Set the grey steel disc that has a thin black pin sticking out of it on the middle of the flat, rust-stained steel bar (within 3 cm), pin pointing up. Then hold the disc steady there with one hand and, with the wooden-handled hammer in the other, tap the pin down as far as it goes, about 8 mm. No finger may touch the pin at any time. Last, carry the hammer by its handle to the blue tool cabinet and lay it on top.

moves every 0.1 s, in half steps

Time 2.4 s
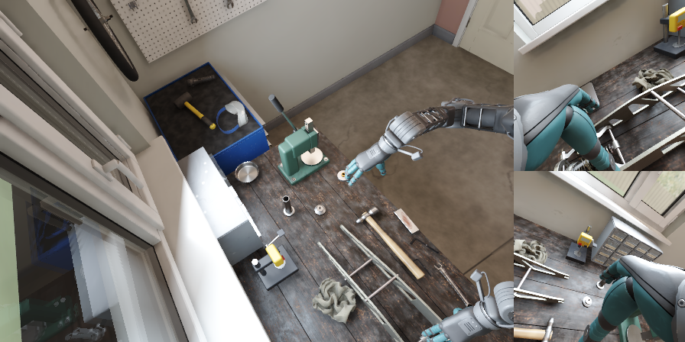C557 R545739379498600495402497480096t515488623i521606624m504606625r487607622e631736434 L578762268496600508585499553096t515512623i521394624m504394625r487393622e675747232

hold
R500496500 L500494500
R500482500e500482500 L500482500e500482500
R500464500e500464500 L500464500e500464500
R500450500e497452500 L500450500e500452500
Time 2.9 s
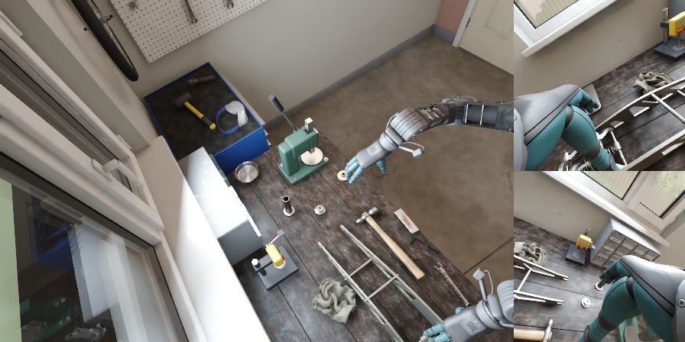C557 R545734379498600495402497480096t515488623i521606624m504606625r487607622e631733434 L578757268495600508585499552096t515512623i521394624m504394625r487393622e674743232

R500448500e496452501 L500448500e497454500
R500450500e497454500 L500450500e497454500
R499452501e497456500 L500452500e499454501
R500456500e500456500 L500458500e500456500
R500464500e503458500 L500464500e503458500
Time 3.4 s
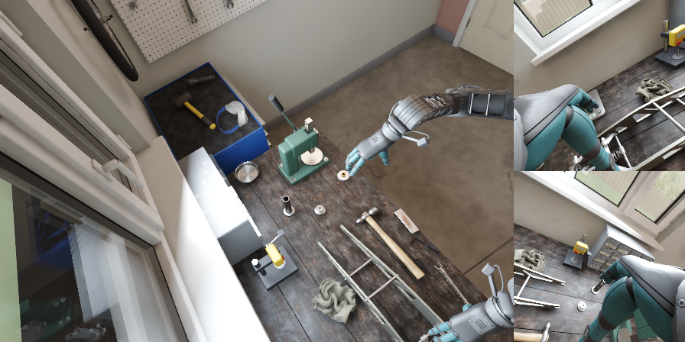C557 R545722379499600495402498480096t515488623i521606624m504606625r487607622e630721434 L578744268495600508585499552096t515512623i521394624m504394625r487393622e674731232

R500478500e507468499 L500478500e506466500
hold
hold
hold
hold
hold
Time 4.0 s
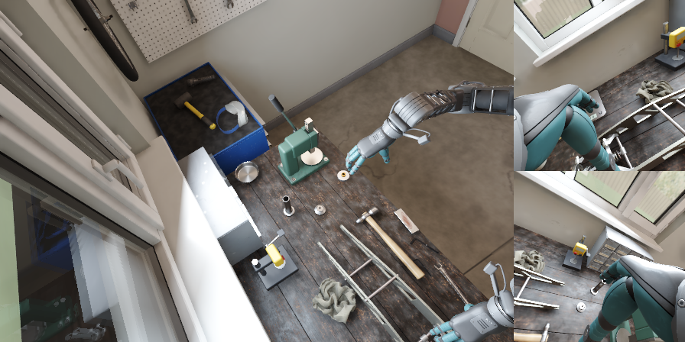C557 R545720379499600495402498480096t515488623i521606624m504606625r487607622e632717434 L578742268496600508585499553096t515512623i521394624m504394625r487393622e675727232

R499500499
R497506494501496501500
R494514486506492506500
R493528476511486508500
R489538466514480511500e500502497
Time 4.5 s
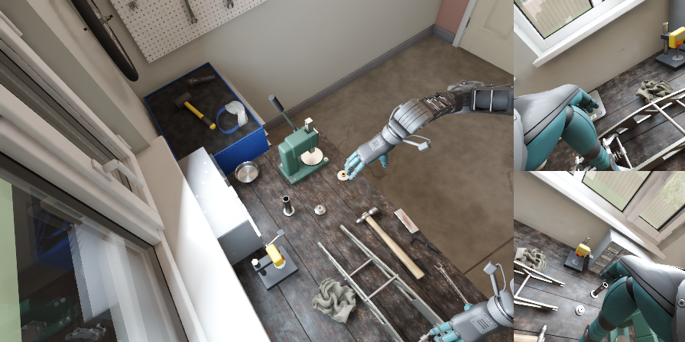C557 R543724375495600500404495472096t515488623i521606624m504606625r487607622e631717434 L578742268496600508585499552096t515512623i521394624m504394625r487393622e675727232

R489550455517474514500e500504497
R491560443520468520500e503504497
R498570436523460523500e504504499
R508574426524454524500e506504497
R520578418526448525500e506504497
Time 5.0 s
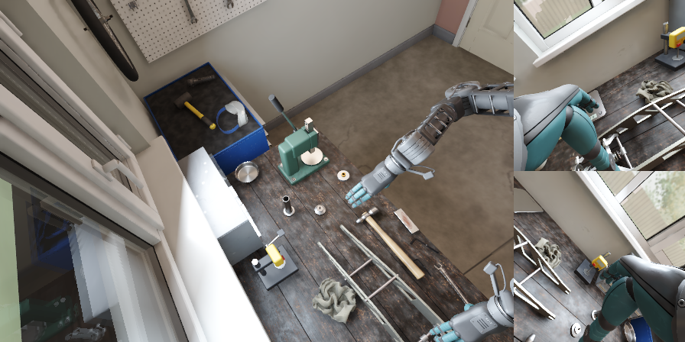C557 R542740360474596514421487440096t515488623i521606624m504606625r487607622e632717434 L578742268496600508585499552096t515512623i521394624m504394625r487393622e675727232

R534582409526444528500
R551584407524438530500
R568580404521436530500
R583576405518434530500
R596570406514434528500
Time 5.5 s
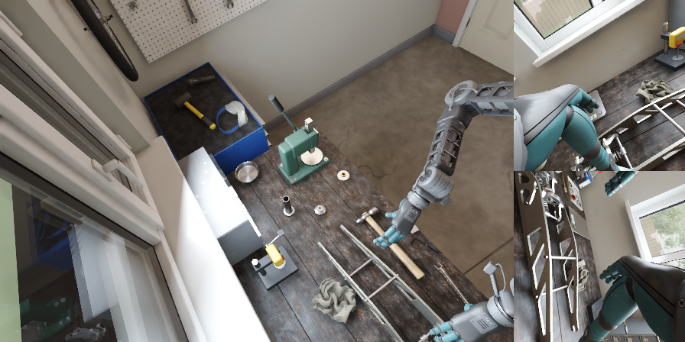C557 R557760335443581508469488406096t515488623i521606624m504606625r487607622e634718433 L578742268496600508585499553096t515512623i521394624m504394625r487393622e675727232

R607562415511436528500
R612552425507440524500
R610542435504446521500e504496504
R603532447501454518500e500496506
R592524459499460516500e501496504
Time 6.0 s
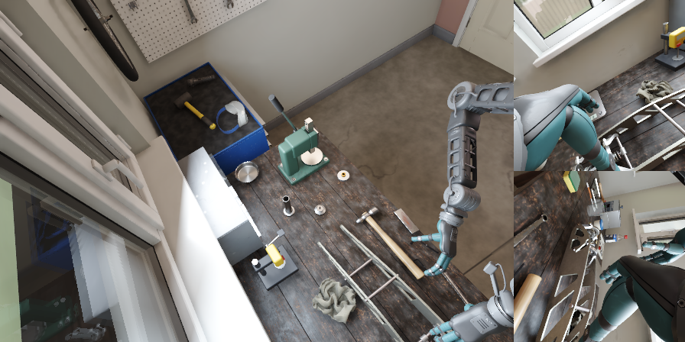C557 R584770316429568481518491402096t515488623i521606624m504606625r487607622e636718434 L578742268496600508585499553096t515512623i521394624m504394625r487393622e675727232

R573516472499468510500
R549510482499480507500
R524504490500490503500
R510502496500496500500
hold
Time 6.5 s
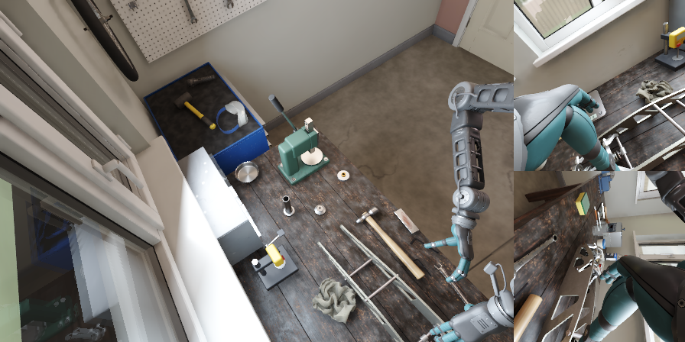C557 R593771312429564471531492405096t515488623i521606624m504606625r487607622e637718434 L578742268495600508585499552096t515512623i521394624m504394625r487393622e675727232

hold
hold
B500499500
B500493498
B500484496
B500474493
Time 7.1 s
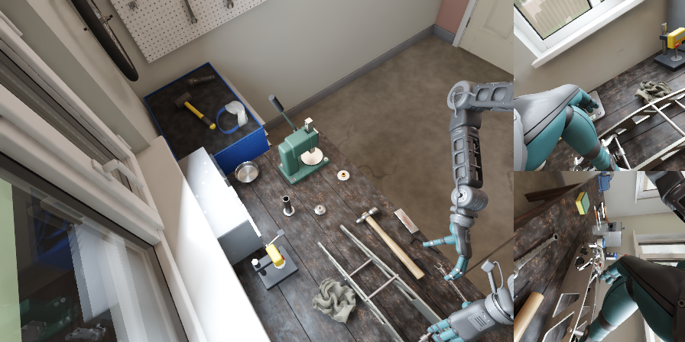C557 R592772315429564471531492405096t515488623i521606624m504606625r487607622e636718437 L577742270496600508585499552096t515512623i521394624m504394625r487393622e673727234

B500465490
B501457488
B501449486
B501442485
B502436483
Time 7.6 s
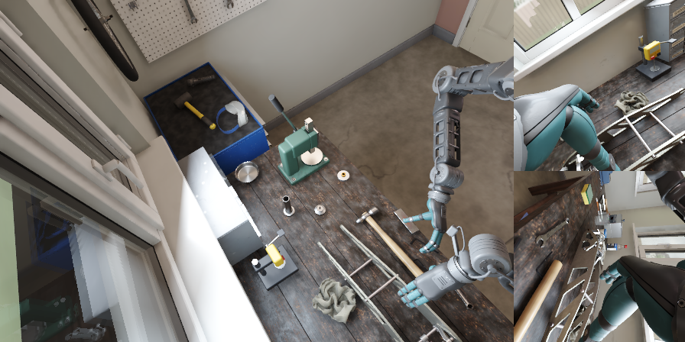C557 R580772339428564475526492404096t515488623i521606624m504606625r487607622e629718459 L563742295496600509588499548096t515512623i521394624m504394625r487393622e657727255

B504432482
B505429481
B506428480
B506427480
B507428480
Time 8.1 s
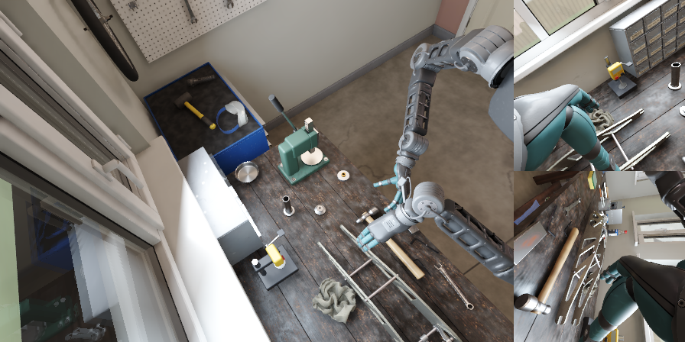C557 R561771377426564480520492402096t515488623i521606624m504606625r487607622e618718493 L541742335497600509591499542096t515512623i521394624m504394625r487393622e632727288

B508430481
B509434482
B509439483
B509445484
B509451486
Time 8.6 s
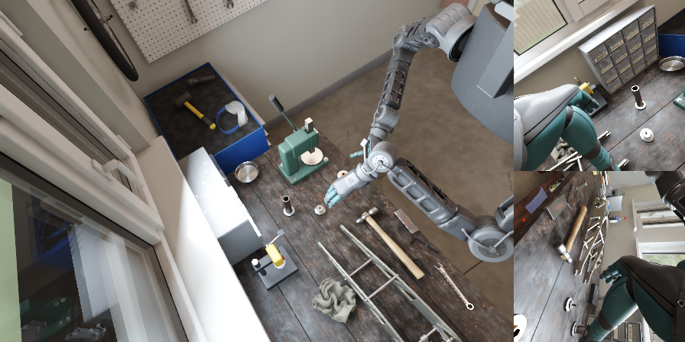C557 R544771413425564484513492401096t515488623i521606624m504606625r487607622e609718525 L521742372497600509593499536096t515512623i521394624m504394625r487393622e610727319

B508459489
B506467491
B504477494
B503486496
hold
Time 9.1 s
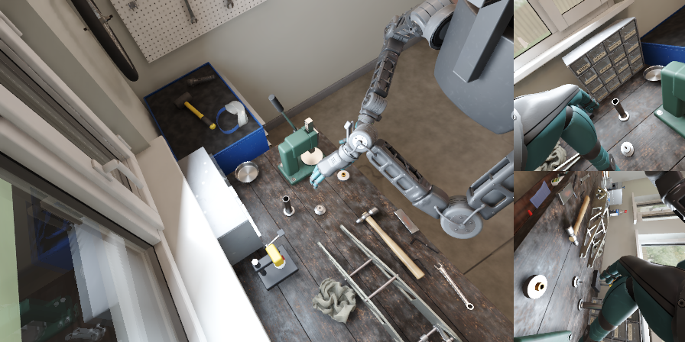C557 R536771429425564487511492401096t515488623i521606624m504606625r487607622e604718539 L512742389497600509594499534096t515512623i521394624m504394625r487393622e599727333

hold
hold
hold
hold
L504512490500498500500t500492501i500507501m500508500r500508500
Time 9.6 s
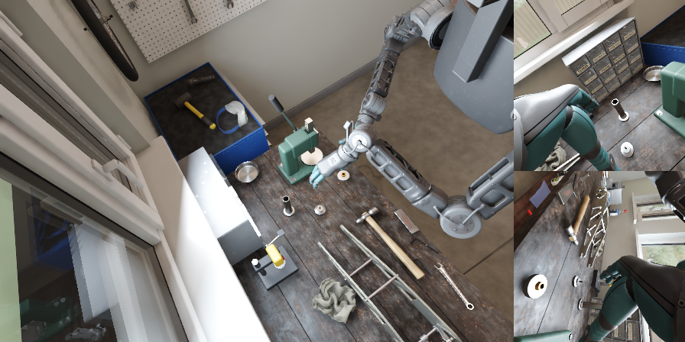C557 R536771429425564487510492401096t515488623i521606624m504606625r487607622e604718539 L512742389497600509594499533096t515512623i521394624m504394625r487393622e599727333

L510526479500496500500t500489501i500512501m500512500r500512500
L521546462500492500500t500487501i500514501m500512500r500512500
L528562449499488501500t500488500i500511500m500512500r500512500
L535572439497486500500t500488500i500511500m500512500r500512500
L541576436497486500500t500488500i500511500m500512500r500512500
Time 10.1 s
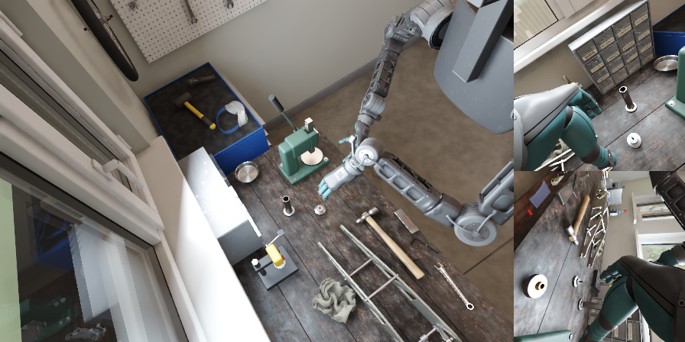C557 R536772429425564487510492401096t515488623i521606624m504606625r487607622e604718540 L518755379496600508591500541067t515494624i521413626m504412625r488412622e610731327

L548576435499488499500t500495500i500502500m500501500r500506500
L552574436497490500500t501485499i500507500m500503500r500505500e572504456
L556570438497490500500t500498500i500502500e572498456
L562566440497490500500t500488499i500510499m500507499r500502500e573494460
L566564442496492499500t499504500i500500499m500503500
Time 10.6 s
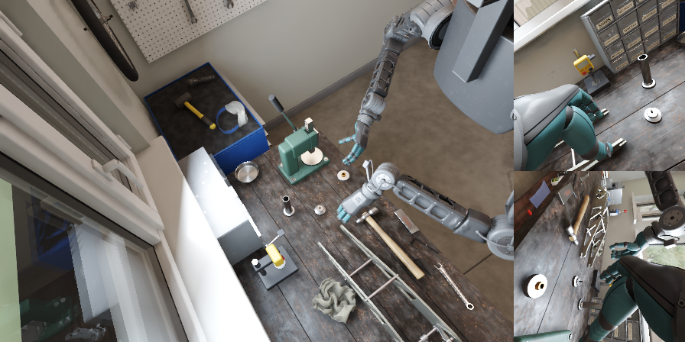C557 R536771429425564487511492401096t515488623i521606624m504606625r487607622e604718540 L531773362496600506587501549046t515482624i521422625m504419625r488420622e628732317

L571562443496494499500i500499500
L573558446496496499500
L579556449496498499500
L582550452496498499500
L583546453497500497500e564462462
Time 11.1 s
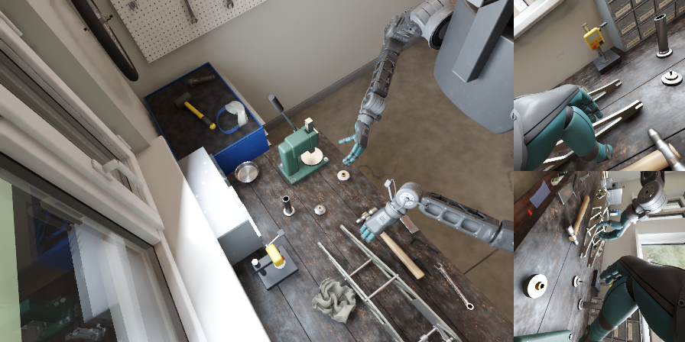C557 R536771429425564487511492401096t515488623i521606624m504606625r487607622e604718540 L550788349497600502585502552050t515485624i521421625m504420625r488420622e648727308

L585542457497502494500e558458462
L581536462e551458466
L565526472497502497500
L544516482
L520508491
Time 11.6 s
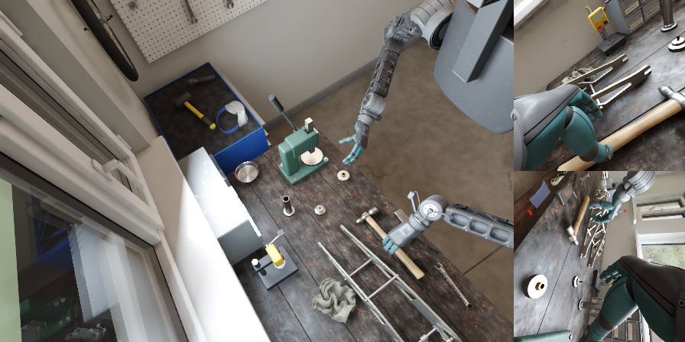C557 R536772429425564487511492401096t515488623i521606624m504606625r487607622e604718540 L568796340499600500586501551050t515485624i521421625m504420625r488420622e659718300

hold
hold
hold
L499508501
L497518503
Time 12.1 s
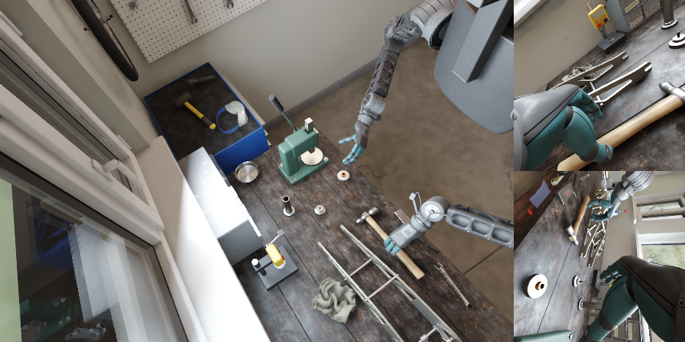C557 R536771429425564487510492401096t515488623i521606624m504606625r487607622e604718540 L569797340499600500586501551050t515485624i521421625m504420625r488420622e660717300

L497532503
L497542503
L499548501
L499544501
L499536501
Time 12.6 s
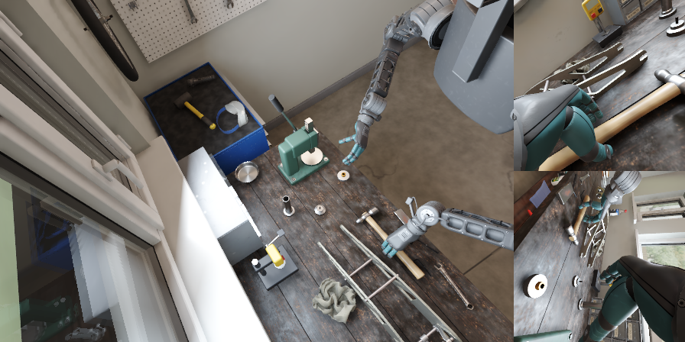C557 R536771429425564487510492401096t515488623i521606624m504606625r487607622e604718540 L568808340500600500586500551050t515485624i521421625m504420625r488420622e659722305

L500528500
L500518500
L503514500i500499500
L503516500
hold
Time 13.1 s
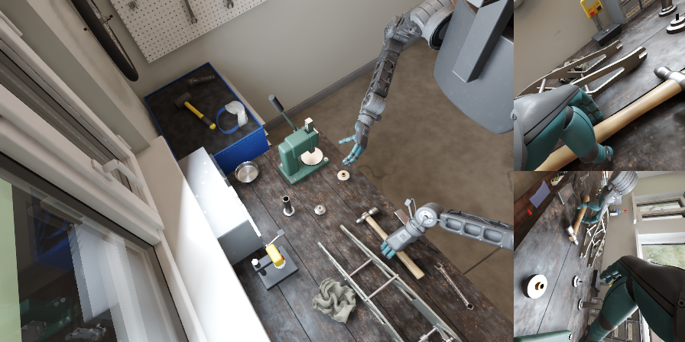C557 R536772429425564487510492401096t515488623i521606624m504606625r487607622e604718539 L568809340499600500586501551050t514487624i521423625m504422625r488420622e659723306

Lt502498501i500497501
Lm500498501
L504514501t502494501i501504501m500504501r500505500
L506508503t501494500i501505500m500505500
L506502503i500506500m500505500r500505500
L506502503i500507500m500506500r500505500
Lt501495500i500507500m500505500r500505500
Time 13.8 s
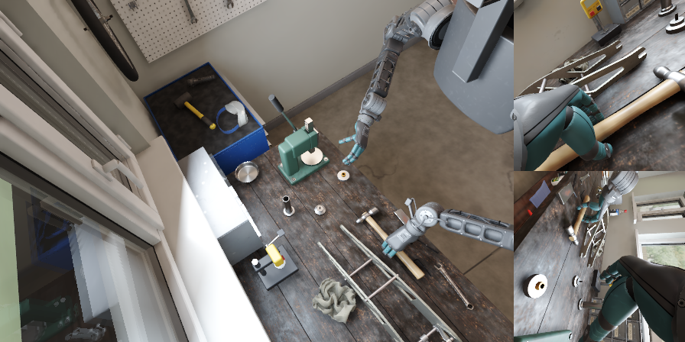C557 R536772429425564487510492401096t515488623i521606624m504606625r487607622e604718540 L568809340499600500586501551040t515483624i521427626m504427625r488426622e659723306

Lt500495500i500507500m500505500r500505500
Li500508499m500506500r500505500
Lt500495500i500508499m500505500r500505500
Lt500495500i500507500m500505500r500505500
Lt500495500i500501500m500506500r500505500
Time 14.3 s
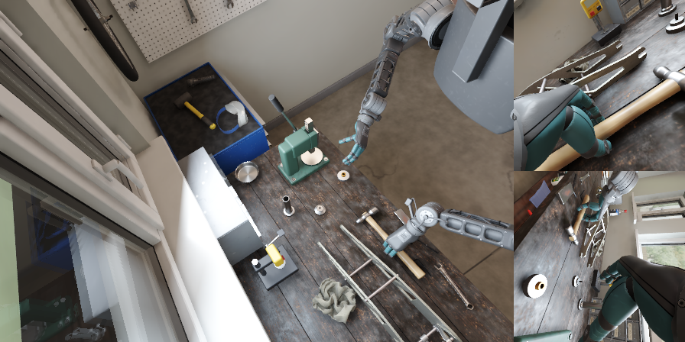C557 R536771429425564487510492401096t515488623i521606624m504606625r487607622e604718540 L568809340499600500586501551027t515478625i521437626m504435626r488434622e659723306

Lt500494500m500506500r500505500
Lt500497499i500503499m500501499r500507500
Lt501485497i499510498m500503498r500502499
Lt503473491i499516495m500506496r500504498
Lt504464487i499519493m500509496r501506498
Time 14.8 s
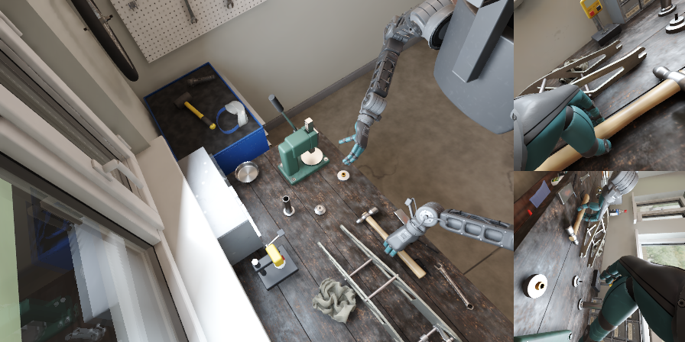C557 R536771429425564487510492401096t515488623i521606624m504606625r487607622e604718540 L568809340500600500586500551023t515476625i521439626m504438625r487438622e659723306

Lr501504499
L500496500503500500500m501509497
L500490500504500501500t503466487r500505498
L499476501508500506500i499519492
L497464503514500508500e508470475
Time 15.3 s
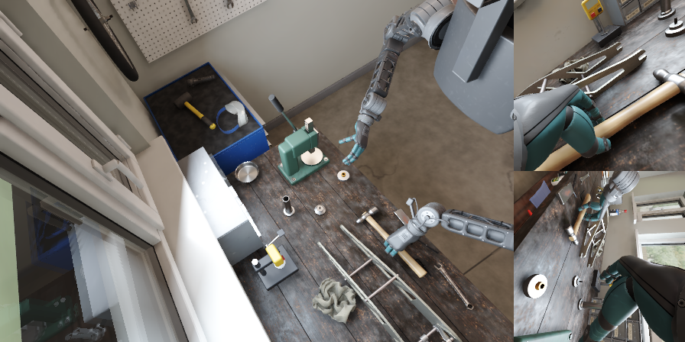C557 R536771429425564487510492401096t515488623i521606624m504606625r487607622e604718540 L568807341498600503586500551022t515475624i521439626m504439625r487439621e660722305

L496456501518500510500
L496454501520500511500t503468488i499521492m500509497
L500466503516500510500t503486494m500504499
L500476503511500506500m500504499
L499486501506500503500t503486494i497514494m500504499
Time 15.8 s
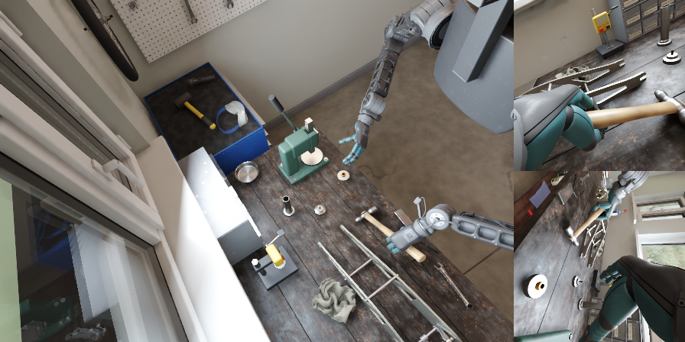C557 R536772429425564487510492401096t515488623i521606624m504606625r487607622e604718539 L568798342490598517586500551000t515455619i523449623m505448622r488443620e663714299

Lt503484493i496515494m500504499
L499496499501500501500t503483492m500504499
Lt504482492m500504499
Lt504481491i493513494
L500498500500502500500i493513494
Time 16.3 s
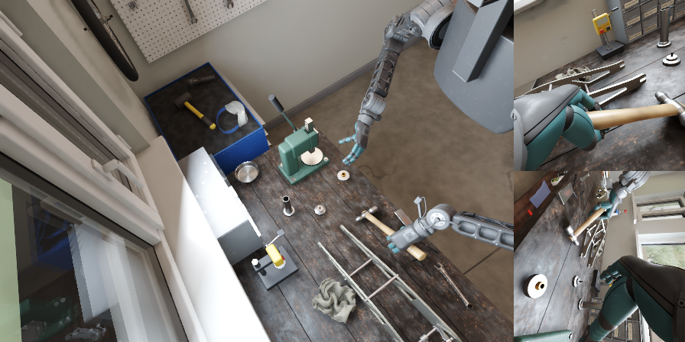C557 R536771429425564487510492401096t515488623i521606624m504606625r487607622e604718539 L567797342490598517586500551000t515455619i526451623m504450623r488443620e663714298

L501500499497504497500t505481491
L503500497489508492500i494515493m500504498
L506504494480510489500
L506504494475514486500i497517492m501505498
L507508496472516483500t507482492m501506498
